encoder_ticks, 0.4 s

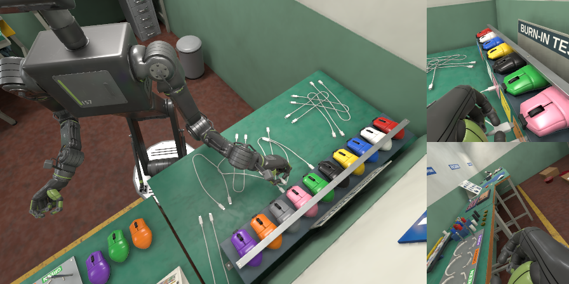R joints -24 15 -16 127 -56 -57 144, 408 -259 106, 92 16 -35, 17 -99 0, 10, tips 17 29 106, 18 65 108, 7 43 74, -10 40 66, -21 40 59. L joints 9 13 33 108 -32 -89 87, 364 593 104, 43 30 -85, 49 -87 -6, 2, tips 18 -33 107, 18 -57 109, 7 -45 63, -10 -43 56, -22 -42 51. Torso joints 460. Base. Camera 588 359 855, -48 0 -87, 9 99 -5
1779,2222,1862,3497,1408,1396,3686,10,17,29,106,18,65,108,7,43,74,-10,40,66,-21,40,59,2145,2194,2428,3281,1682,1038,3036,2,18,-33,107,18,-57,109,7,-45,63,-10,-43,56,-22,-42,51,460,0,0,2048

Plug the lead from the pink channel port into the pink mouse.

1779,2222,1862,3497,1409,1396,3685,10,17,29,106,17,65,108,7,43,74,-10,40,66,-21,40,59,2136,2199,2425,3270,1693,1079,3037,1,19,-41,103,20,-49,104,7,-45,63,-10,-43,56,-21,-42,51,460,0,0,2048
